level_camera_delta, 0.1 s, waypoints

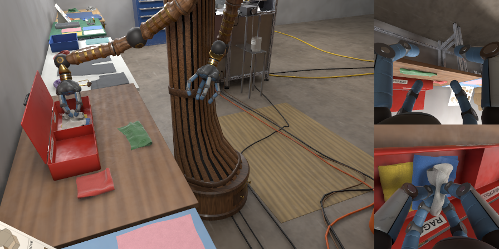R -627 680 1303, 17 86 -48, -46 -36 -81, 10, tips 0 -14 179, 17 1 180, 0 16 180, -13 -4 178. L 50 640 1379, -38 81 -45, 91 42 -2, 99, tips 0 60 179, 59 0 179, 0 -59 179, -60 0 179. Base. Camera 1599, -2 51 86, 100 3 0

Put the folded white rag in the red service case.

R498500504511500503511t500491500i505498499m500506499r488505501 L500500499500500500499t500500500i500500500m500500500r499500500 B500500500
